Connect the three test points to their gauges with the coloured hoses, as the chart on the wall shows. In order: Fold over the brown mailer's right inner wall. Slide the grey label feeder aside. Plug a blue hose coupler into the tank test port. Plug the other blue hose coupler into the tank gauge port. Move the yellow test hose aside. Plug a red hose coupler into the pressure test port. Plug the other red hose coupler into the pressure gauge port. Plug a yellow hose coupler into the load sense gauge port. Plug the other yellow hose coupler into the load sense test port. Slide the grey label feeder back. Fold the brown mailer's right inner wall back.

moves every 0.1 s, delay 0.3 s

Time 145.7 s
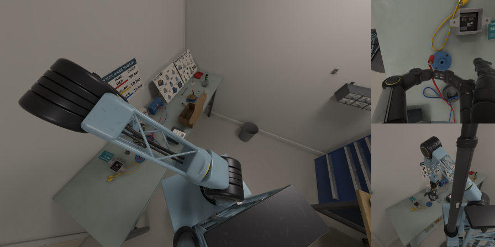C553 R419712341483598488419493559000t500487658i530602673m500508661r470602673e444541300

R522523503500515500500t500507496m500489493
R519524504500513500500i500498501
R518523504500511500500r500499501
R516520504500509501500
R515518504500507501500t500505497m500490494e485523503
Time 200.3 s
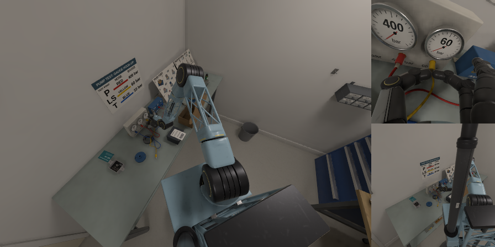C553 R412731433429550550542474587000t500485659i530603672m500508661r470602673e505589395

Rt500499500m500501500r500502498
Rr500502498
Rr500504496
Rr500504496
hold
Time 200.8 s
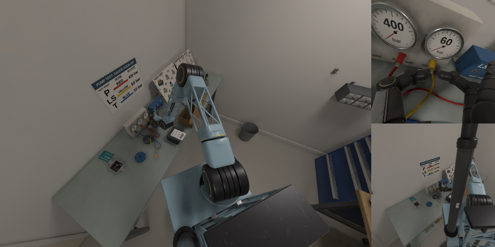C553 R412731433429550550542474587017t500479658i530624657m500520660r470622660e505589395

Rr500504496
hold
R502498498
R504495496
R509489493
R514483489t500498500m500502500
R519476484498500499500t500494500m500505500
R521471479495500499500t500491500m500509500
R519469473490502498500
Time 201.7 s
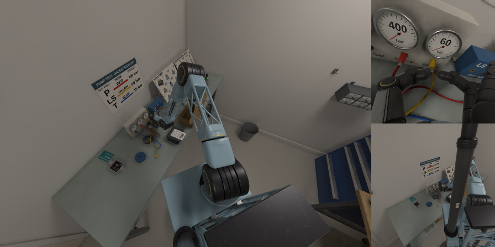C553 R414729431429550549542474587017t500479658i530624657m500519660r470622660e506587395

R517471467484503496500
R512475462479505494500
R509478458475507492500
R507484456474509491500
R506489456475510490500
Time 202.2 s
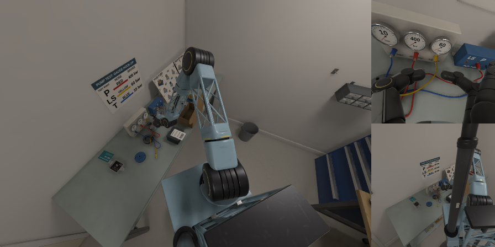C553 R424715419432559544544485588034t500471658i530624657m500528660r470622660e514567388

R506494457477512488500
R505497458480513487500
R504499462484513488500
R504500466487512489500
R504501470489512490500
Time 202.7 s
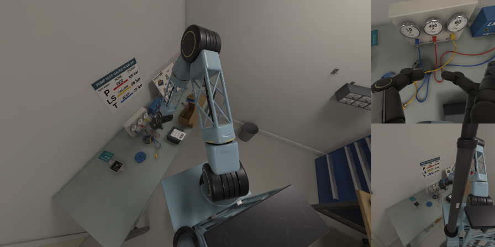C553 R430708396450583524560514579035t500469658i530624657m500528660r470622660e511545373

R503501473491511491500
R502501476493511491500
R503502478494510491500
R502503478494510491500
R502506478495511492500
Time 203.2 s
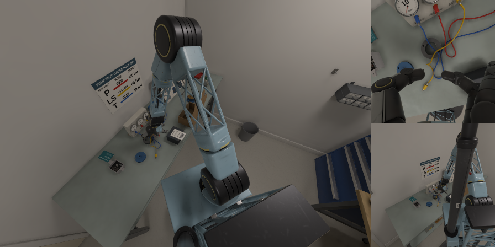C553 R433708378470595512579517559035t500469658i530624657m500528660r470622660e492535356

R502508478496511492500e462502467
R503508477496511491500e465504468
R503510476496512491500e464507468
R504516472497514490500e460513468
R504521471497515489500e460517472
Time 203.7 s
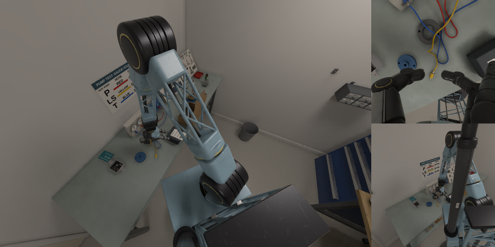C553 R435711366485599507591511541035t500469658i530624657m500528660r470622660e474533339

R503521476497513490500e465519478
R502519484498509493500
R502514491
R501509496500501499500
hold
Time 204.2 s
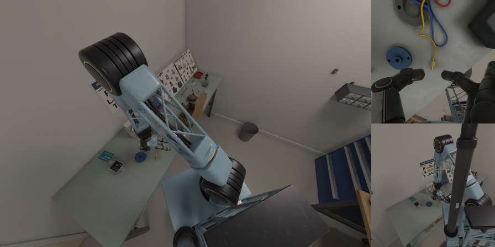C553 R438719353503600502599496517035t500469658i530624657m500528660r470622660e456539326

R500501500
hold
hold
R500501500t500502500r500503497
R501505500t500505500m500496500
